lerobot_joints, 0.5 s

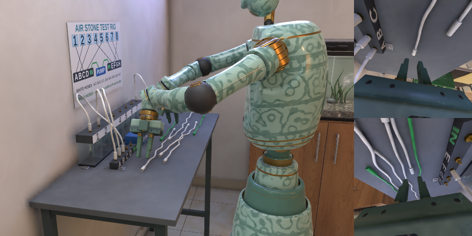R joints 80 0 -93 70 120 -141 36, 479 -53 854, -1 -50 -87, 100 -1 -1, 24. L joints 70 51 -79 99 97 -130 3, 481 379 857, 1 50 -87, -100 1 0, 23. Torso joints 309. Base. Camera 117 1405 1304, 22 -93 -28, -97 -23 0
{"right_j1.pos": 80.1, "right_j2.pos": -0.2, "right_j3.pos": -93.4, "right_j4.pos": 70.1, "right_j5.pos": 119.8, "right_j6.pos": -140.8, "right_j7.pos": 36.3, "right_grip.pos": 22, "left_j1.pos": 69.9, "left_j2.pos": 51.0, "left_j3.pos": -79.0, "left_j4.pos": 98.8, "left_j5.pos": 97.1, "left_j6.pos": -129.9, "left_j7.pos": 3.2, "left_grip.pos": 21, "t1.pos": 309.1, "forward.pos": 0.0, "left.pos": 0.0, "turn_left.pos": 0.0}

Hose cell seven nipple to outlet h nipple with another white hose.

{"right_j1.pos": 75.3, "right_j2.pos": -1.4, "right_j3.pos": -92.1, "right_j4.pos": 65.9, "right_j5.pos": 111.4, "right_j6.pos": -137.2, "right_j7.pos": 31.4, "right_grip.pos": 15, "left_j1.pos": 65.8, "left_j2.pos": 49.1, "left_j3.pos": -78.8, "left_j4.pos": 95.2, "left_j5.pos": 90.3, "left_j6.pos": -124.2, "left_j7.pos": -0.4, "left_grip.pos": 20, "t1.pos": 309.1, "forward.pos": 0.0, "left.pos": -0.1, "turn_left.pos": 0.0}
